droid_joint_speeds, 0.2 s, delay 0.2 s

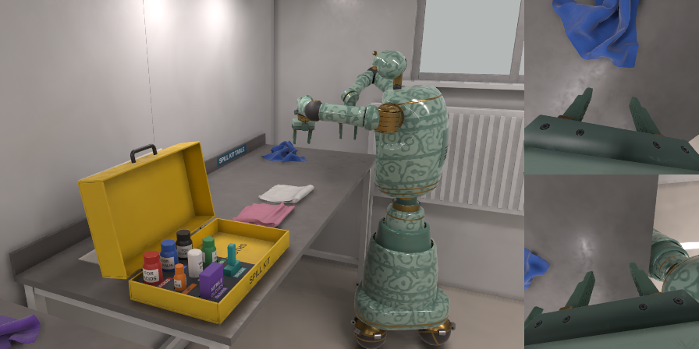R joints 133 44 -120 137 -101 83 -40, 347 -173 147, 0 0 -100, -98 -18 0, 62. L joints 103 5 -94 72 117 -91 40, 558 -47 130, 14 -15 -98, -82 -57 -3, 67. Torso joints 289. Base. Camera -260 2138 667, 41 -86 -30, -90 -43 -1

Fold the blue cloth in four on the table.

[0.02, 0.10, -0.06, 0.04, -0.04, 0.02, -0.06, 0.40, -0.09, -0.37, 0.03, -0.62, -0.09, 0.11, 0.00, 0.37, 0.000, 0.000, 0.000, 0.00]
